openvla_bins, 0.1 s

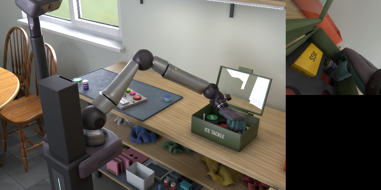R 423 184 1481, 7 100 3, 68 -3 -74, 19, tips 15 24 124, 16 72 125, 6 45 63, -10 43 56, -22 42 51. Base. Camera 879, -2 -90 -44

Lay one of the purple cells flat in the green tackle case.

128 125 126 128 128 128 57 128 127 128 128 128 128 128 128 128 128 128 128 128 128 128 128 128 128
